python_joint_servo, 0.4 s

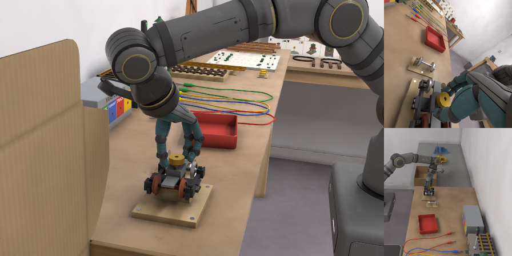R joints -33 44 -5 63 -14 105 151, 456 163 90, 0 0 -100, -54 -84 0, 38, tips 13 14 104, 18 65 105, 3 64 105. Torso joints 495. Base. Camera 274 865 404, 21 -92 -34, -97 -23 5
arm.servo_j([-0.579, 0.774, -0.090, 1.108, -0.241, 1.833, 2.643])
arm.gripper.move(0.038)
arm.move_thumb(0.013, 0.014, 0.104)
arm.move_index(0.018, 0.065, 0.105)
arm.move_middle(0.003, 0.064, 0.105)
torso.move(0.495)
base.move(0.000, 0.000, 0.000)

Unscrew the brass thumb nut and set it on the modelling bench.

arm.servo_j([-0.580, 0.774, -0.089, 1.110, -0.245, 1.831, 2.638])
arm.gripper.move(0.017)
arm.move_thumb(0.013, 0.025, 0.103)
arm.move_index(0.018, 0.056, 0.105)
arm.move_middle(0.003, 0.058, 0.105)
